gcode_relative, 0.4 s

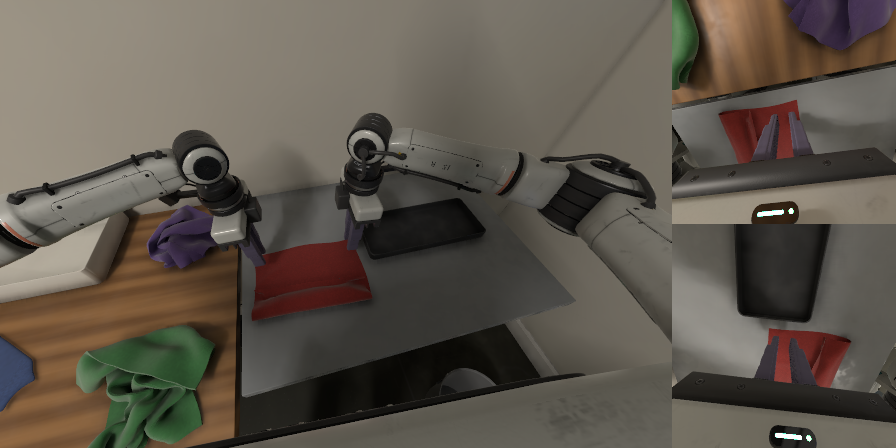R 473 -100 844, -1 7 -100, -100 -5 1, 20. L 463 113 844, -1 -7 -100, 100 4 -1, 20. Base. Head -9 50. Camera 146 -12 1302, 64 -10 -77, -16 -99 0

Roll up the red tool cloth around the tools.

T1 G91 G1 X15.5 Y0.1 Z-14.8
T2 G91 G1 X15.1 Y0.6 Z-15.1 A0.2 B-0.1 C0.3 S19.5
